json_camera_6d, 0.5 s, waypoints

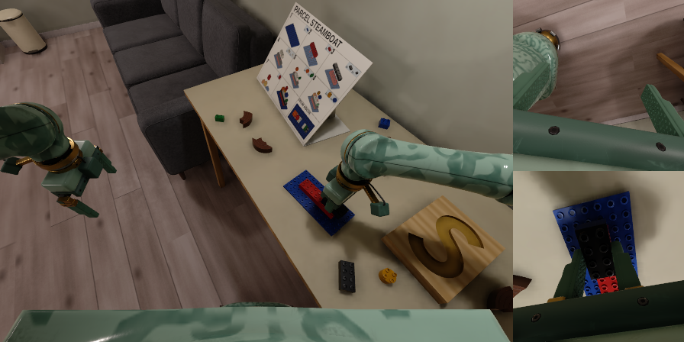R 204 85 576, 1 56 83, -79 51 -34, 30. L -374 46 531, -1 55 83, -1 -83 55, 110. Base. Head 0 56. Camera 579, 0 -56 -83
{"right": {"position": [0.204, 0.085, 0.576], "rotation": [0.610, 0.653, -0.449, -0.792, 0.509, -0.336], "gripper": 0.030}, "left": {"position": [-0.374, 0.046, 0.531], "rotation": [-1.000, 0.007, -0.013, -0.013, -0.834, 0.552], "gripper": 0.110}, "base": [0.000, 0.000, 0.000], "head": [-0.001, 0.979]}

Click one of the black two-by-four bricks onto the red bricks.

{"right": {"position": [0.204, 0.087, 0.579], "rotation": [0.611, 0.653, -0.448, -0.792, 0.509, -0.337], "gripper": 0.020}, "left": {"position": [-0.374, 0.046, 0.532], "rotation": [-1.000, 0.008, -0.012, -0.013, -0.834, 0.552], "gripper": 0.110}, "base": [0.000, 0.000, 0.000], "head": [0.000, 0.979]}
